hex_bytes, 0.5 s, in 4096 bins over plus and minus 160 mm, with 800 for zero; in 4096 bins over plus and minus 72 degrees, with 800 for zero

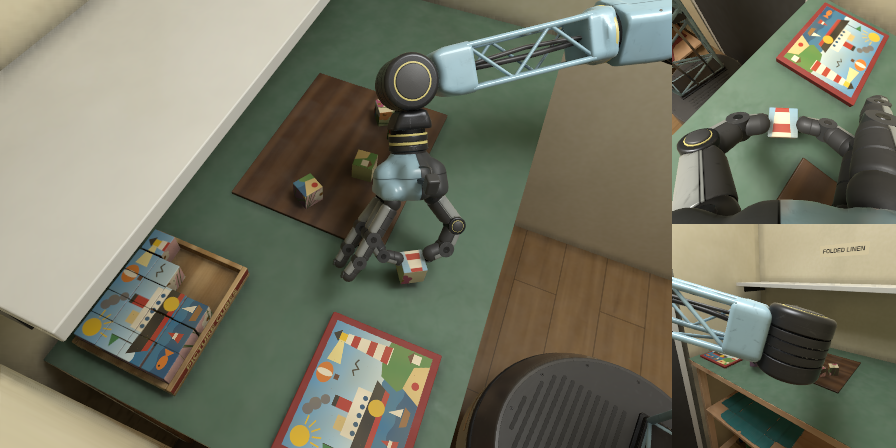R 133 676 362, 8 71 -70, -99 -3 -15, 32, tips 0 -29 158, 30 111 168, 0 26 160, -30 115 165. Camera 738, 1 84 54, 100 -1 0

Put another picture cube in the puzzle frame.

906CB957B5977E8A68E398008008008008008008008008008007C4828
